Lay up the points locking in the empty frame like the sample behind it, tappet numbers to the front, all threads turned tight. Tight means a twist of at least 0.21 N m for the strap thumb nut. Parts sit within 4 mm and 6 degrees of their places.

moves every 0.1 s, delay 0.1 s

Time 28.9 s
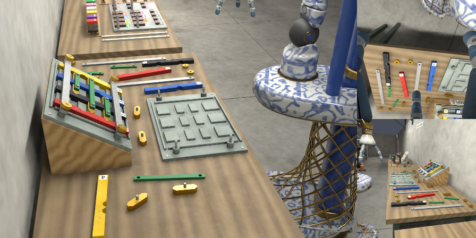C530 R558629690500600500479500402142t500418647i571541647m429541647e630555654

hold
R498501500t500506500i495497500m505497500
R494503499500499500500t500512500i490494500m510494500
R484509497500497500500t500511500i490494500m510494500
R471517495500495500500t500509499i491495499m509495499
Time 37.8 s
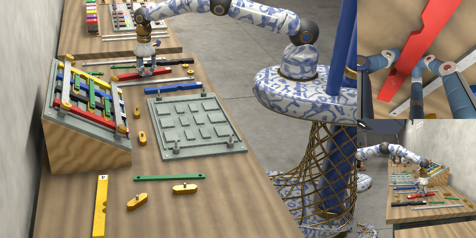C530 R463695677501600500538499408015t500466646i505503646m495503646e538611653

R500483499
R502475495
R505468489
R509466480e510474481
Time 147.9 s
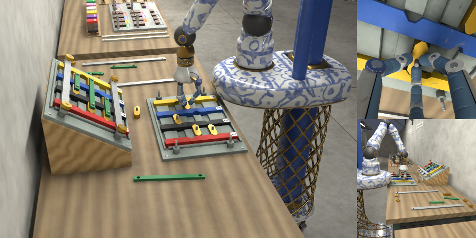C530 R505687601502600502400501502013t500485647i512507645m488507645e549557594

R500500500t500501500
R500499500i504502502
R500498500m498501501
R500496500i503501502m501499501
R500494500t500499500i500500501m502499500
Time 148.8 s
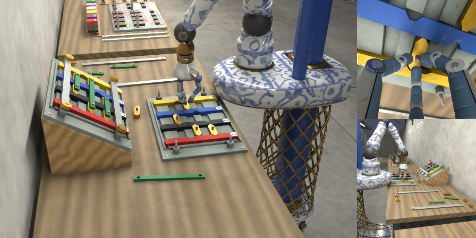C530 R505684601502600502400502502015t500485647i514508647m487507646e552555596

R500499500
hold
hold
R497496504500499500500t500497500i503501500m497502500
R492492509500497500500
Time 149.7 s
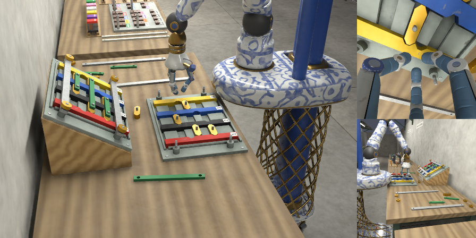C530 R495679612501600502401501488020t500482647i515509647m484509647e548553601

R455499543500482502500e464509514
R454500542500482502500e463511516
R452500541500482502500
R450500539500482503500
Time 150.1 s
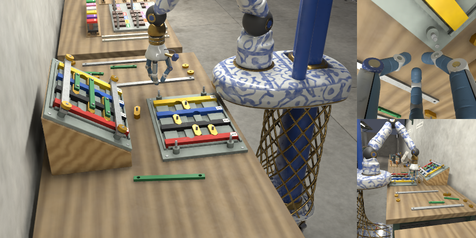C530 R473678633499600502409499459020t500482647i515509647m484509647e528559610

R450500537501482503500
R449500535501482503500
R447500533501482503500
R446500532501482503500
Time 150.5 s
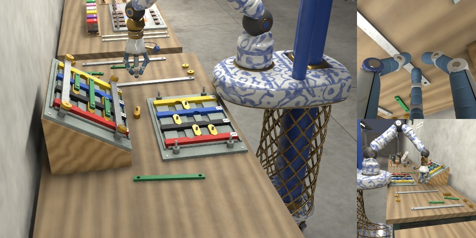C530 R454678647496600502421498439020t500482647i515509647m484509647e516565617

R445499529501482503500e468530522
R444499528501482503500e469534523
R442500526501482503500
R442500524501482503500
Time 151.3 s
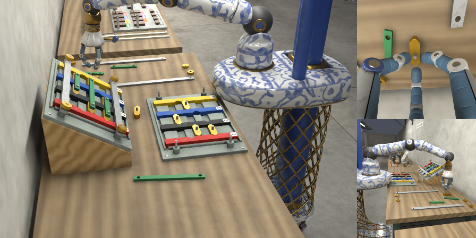C530 R407681670492600502461498408020t500482647i515509647m484509647e489605646

R493503500
R497501499
hold
hold
hold
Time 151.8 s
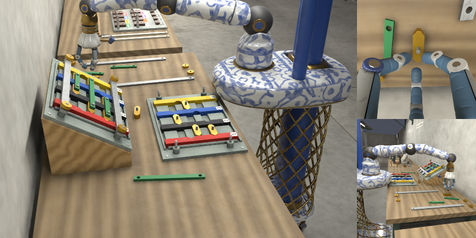C530 R405682670491600502463498407020t500482647i515509647m484509647e489609647

hold
R501506498t500501500i499499500m501500500
R501513497500501500500t500504498i494497497m505497497
R500515498t500502500i498499500m502499500
R500513499t500502499i497499499m502499499
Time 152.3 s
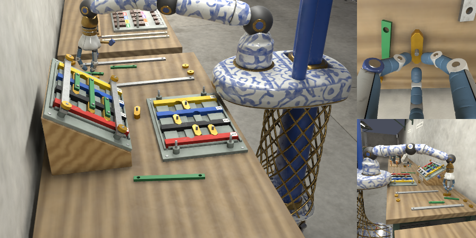C530 R405685669491600502462498407017t500483646i514508646m485508646e489609647

R500511500t500506498i493496497m507496497
R500509500t500499500i501500500m499500500
R500505500t500503499i496497498m504498498
Rt500506498i493496497m507496497
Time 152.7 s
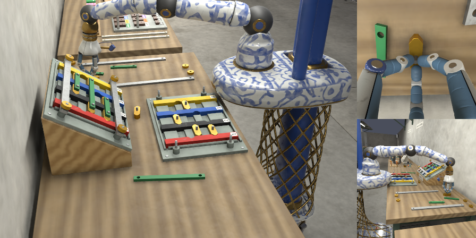C530 R405690669491600502462498408009t500486645i510506645m489506644e488612647

Ri492495496
Rt500505497i493496496
Ri494496496
hold
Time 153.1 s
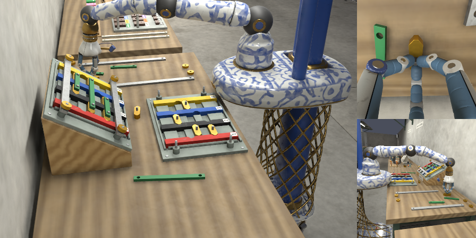C530 R405690669491600502462498408004t500488644i508504644m492505644e488612647

Rt500504498
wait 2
R501495500i495497497
R502489499500501500500t500505498
R508477493500504500500
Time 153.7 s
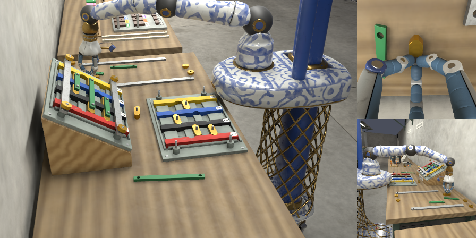C530 R405688669491600502461498408004t500488645i508504644m492504644e488610646

R517466485500508500500i495496497
R528461475501514499500t500506497i493495496m506496496e518445463
R537464468502518499500t500507496i492494494m508496495e525445455
R542475464502520499500t500509495i490494493m509495494e529452455
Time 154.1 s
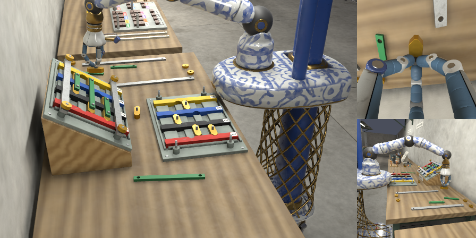C530 R416674659491599505445499417003t500488645i508504644m492504643e496587632

R544487463501521499500e530462458
R543496463501522499500t500508496i491494494
R543499463502522499500
R544499463502522499500
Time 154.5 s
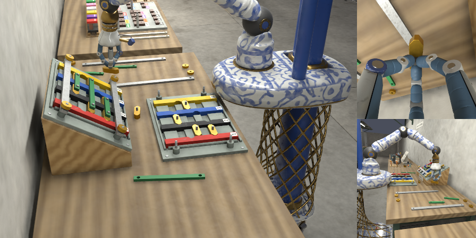C530 R435671644492599509421499438003t500488644i507504644m492504643e510573615

R544499464502522499500
R544500464502522500500e534487466
R544500463502522500500e536490466
R544499463502521501500
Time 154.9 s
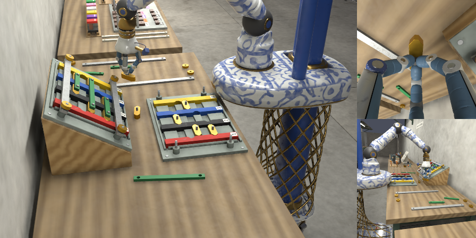C530 R454670628494599513406498467003t500488645i507504644m493504643e525566601

R544500464503521501500
R543500464503522501500
R543500463503522501500e540500473
R544501464502521502500e541503474
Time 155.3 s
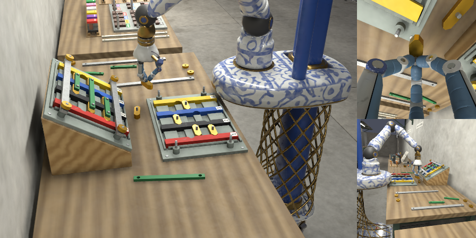C530 R472670612495598518400495498003t500488645i507504644m493504643e542564589

R543505465502521502500
R539513468503519502500
R532520473502516501500
R521518483501510501500
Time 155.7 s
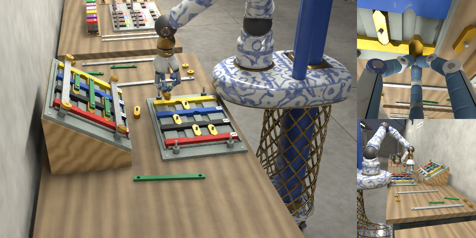C530 R487674600496597522403491523003t500488645i507504644m493504643e555566581

R511512492501505500500
R504506497500502500500
hold
hold
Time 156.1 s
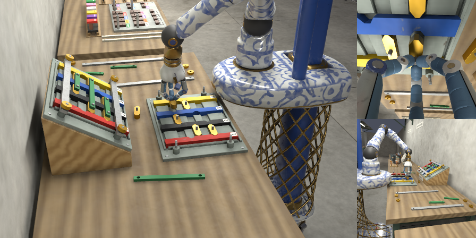C530 R492679596497597523405490530003t500488645i507504644m493504643e559570577

hold
R500500500500500501500
R500502500501500503500
R500504500502501503500
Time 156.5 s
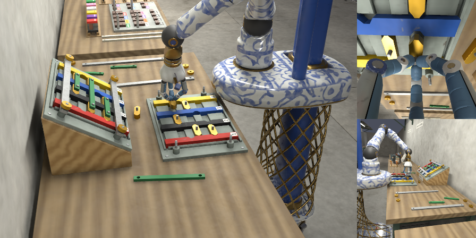C530 R491680596495597524405488530003t500488645i507504644m493504643e560570577

R501505499i492493495m508494495
R500505499
R500503499499500500500
R500501499498500500500
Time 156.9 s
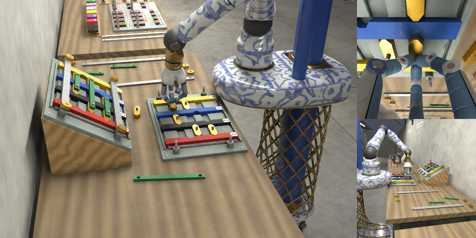C530 R491682596494597524406487531003t500488645i508503644m493504643e559571575

R500500500495500499500
R500500501492499499500
R499501502490500499500
R499502503491500498500
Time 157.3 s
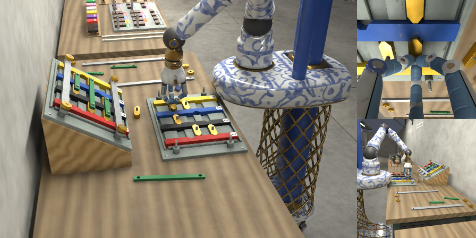C530 R491683596495599514406491532003t500488645i508503644m493504643e555567580

R499503502
R500503501
R501504501499500500500
R500504501
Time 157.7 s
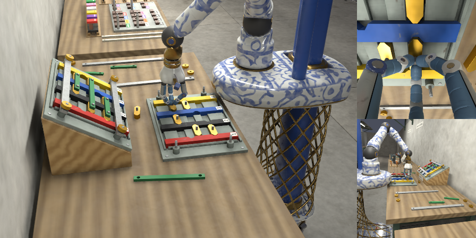C530 R491684596497599510405494532003t500488645i508503644m493504643e552566583

R499504501
R500504500
Rt500509495i491494494m507495496
hold
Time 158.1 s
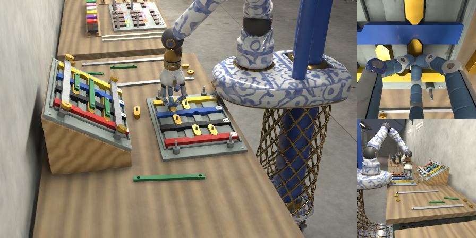C530 R491686597497599510405494532003t500488645i508503644m493504643e550566582

hold
R500500501
Rt500507496i493495495m505496496
R500500501t500502499i498498499m502499499
Rt500499500i501500500m500500501
Rt500501500i499500500m500500501
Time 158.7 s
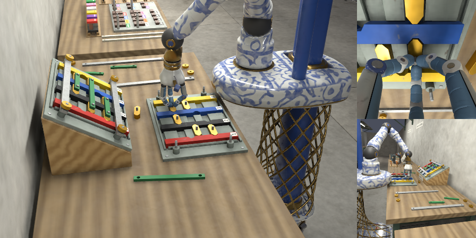C530 R491686597497599510405494532005t500487645i509504645m492504644e550566583

Rt500501500i499500500m501500500
R500498500m501499499
R500496500
R500494500t500502499i499499499e506500498
R500492501m501499499e507499499
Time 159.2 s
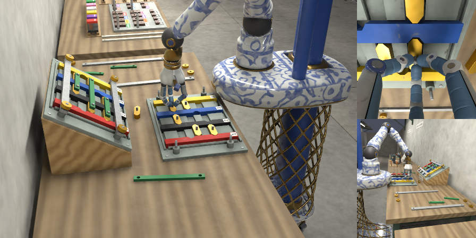C530 R491685597497599509405494532005t500487645i508504645m492504644e552566582

R500492501m500500499e505497501
R500494500t500499501i503502501m497502502e503497502
R500497500501500500500t500498502i504503502m496503503e502499501
Rt500497502i504503502m496503503
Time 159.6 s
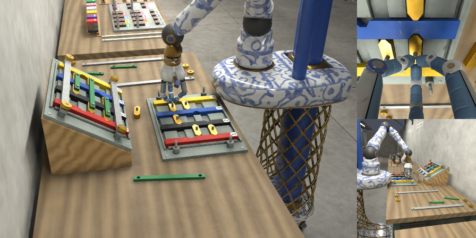C530 R491683597497599510405494532006t500488645i509504645m491505644e553565583

Rm497502502
Ri502502501
R499499500t500497500i503502501m497502501
R496497500499499500500t500497500i503502500m497502500
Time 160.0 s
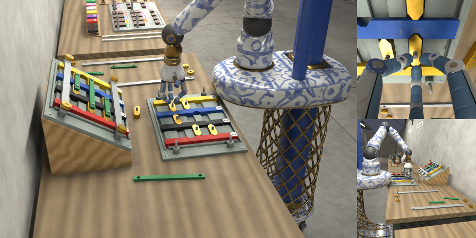C530 R491682597497599510405494532013t500485647i513507646m488507647e553565583

R491494500499497499500m497502500
R479491500498493499500
R465490498497489499500
R455493498496486498500
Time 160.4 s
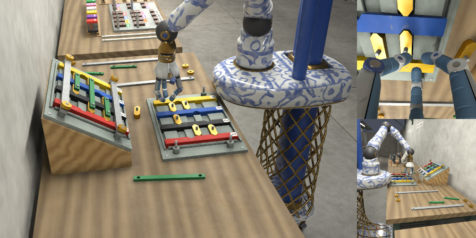C530 R482679597497600507403496522019t500483647i515509646m484509647e547565585

R451498498495485498500
R453504499495486498500e461518506
R460508499496487499500
R473509499497491500500
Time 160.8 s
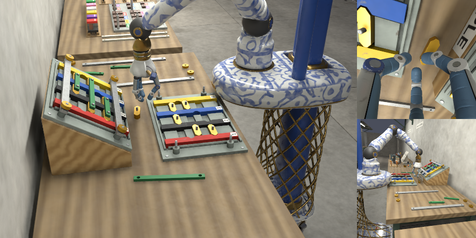C530 R463680596501600502400501502019t500482647i515509646m484509647e530573588

R486507499498496501500
R495503500
R499501500
hold
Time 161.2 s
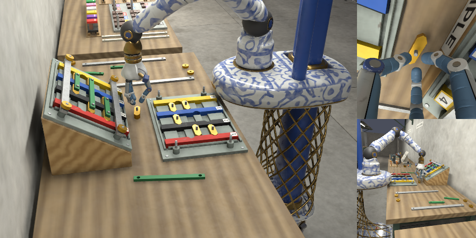C530 R459682596500600500400500498019t500482647i515509646m484509647e527575589

hold
R501506500500498500500t500503500i498499500m503498500
R501512500500496500500t500503499i497499499m504498499
R500514501t500507497i492495496m509495496
R500513501t500501499i499499499m502499499
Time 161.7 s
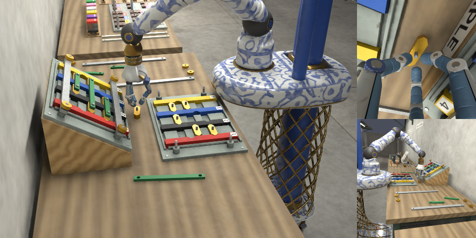C530 R459686596500600500400500494014t500485646i513508646m487507646e525576589

R500511500t500504498i496497498m505497497
R500509500t500498502i503502503m497502502
R500505500t500500501i500500501m501500500
Rt500503499i495498498m505497498
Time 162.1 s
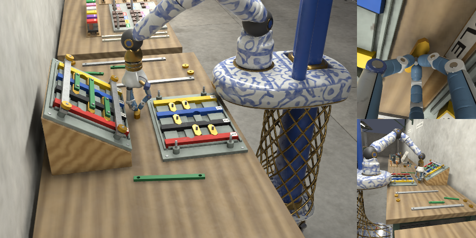C530 R459690596500600500400500494009t500487646i511506645m490506645e524578588

Rt500498500i502501501m497501501
Rt500498501i499499502m498501502
Rt500503499i498499499m502499499
Rt500509496i491495495m509495495
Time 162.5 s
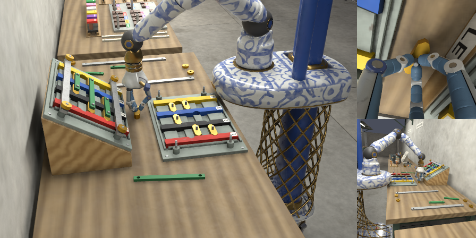C530 R459690596500600500400500494009t500486646i510506646m490506646e524578588

Rt500513494i486492491m514492491
Rt500507497i492495495m508495496
hold
hold
Rt500506497
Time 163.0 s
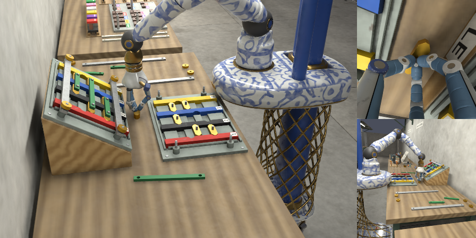C530 R459690596500600500400500494003t500490645i508505645m492505645e524578588

hold
hold
R501496500
R503489499
R511477497500499500500
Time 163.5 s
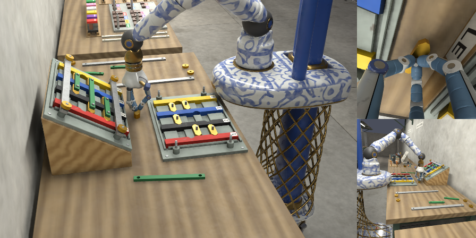C530 R460689596500600500400500494003t500489645i508505645m492505645e525577589

R522468495501498500500e528477498
R536468491503498500500m508495495
R547475487504498500500t500508496i491494494m510494494
R553486485504497500500t500509495i489493493m511493492
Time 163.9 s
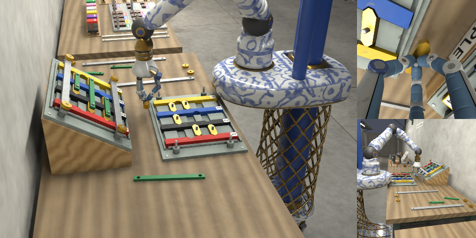C530 R474676592499600503400499492003t500489645i508505645m492505645e540566588

R554495485505497500500t500510495i488492492m512493492
R555501485505497500500e542490496
R555503485504497499500e541492497
R555505486504497499500
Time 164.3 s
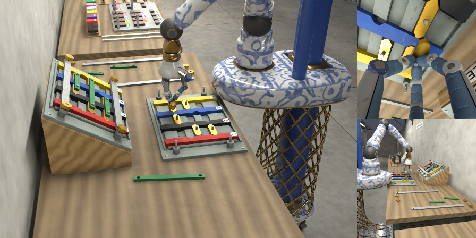C530 R494676586498600508401499487003t500490645i508505645m493505644e555560588

R554506486505497500500
R549505487504497500500
R541504489503498499500
R526503493502499499500
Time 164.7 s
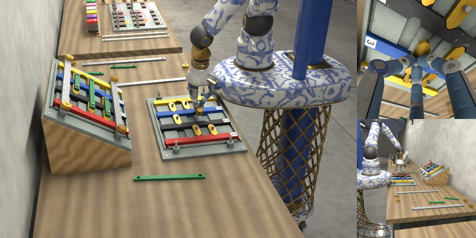C530 R516678580497599513401499483003t500490645i508505645m493505644e571558588

R513501496501499499500
R505500499
hold
hold
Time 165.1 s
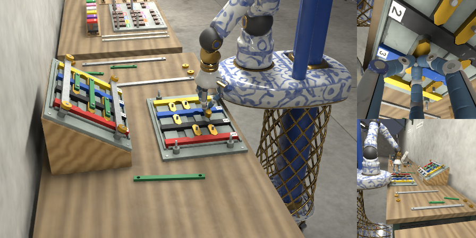C530 R522679579498599515402500482003t500490645i508505645m493505644e576558588

R500499500
hold
R500501500501499500500
R499504499501497500500
R499505499501497500500
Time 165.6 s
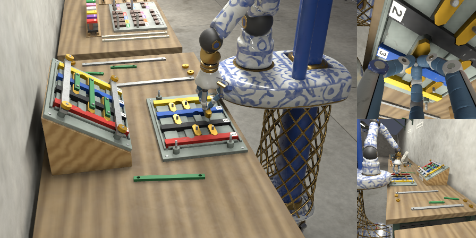C530 R521680578498599516402501480003t500490645i508505645m493505644e576559587

R499505499501498500500
R500505499e502507493
R500503498e501504495
R500501498499500500500e498500500
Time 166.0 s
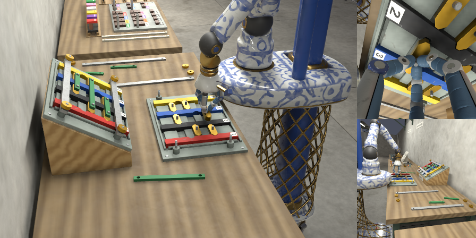C530 R521682578497599517402501478003t500490645i508505645m493505644e576560585

R500501500496500499500e493495505
R499500501493500498500e488491511
R499500502491500498500
R499501503490500499500t500510494i489493493m511493493
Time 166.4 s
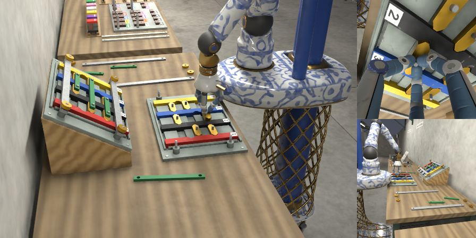C530 R521683578499600508402501478003t500490645i508505645m493505644e571558589

R499502503493500499500
R499503502
R500504501
R500505501
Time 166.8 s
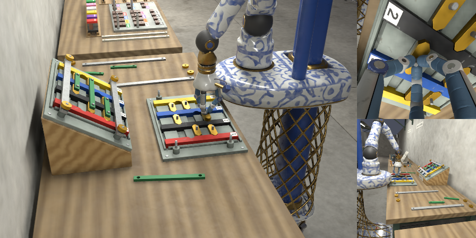C530 R521684579500600502402501478003t500490645i508505645m493505644e567556591

R500505501
R500504501
R500502501
hold
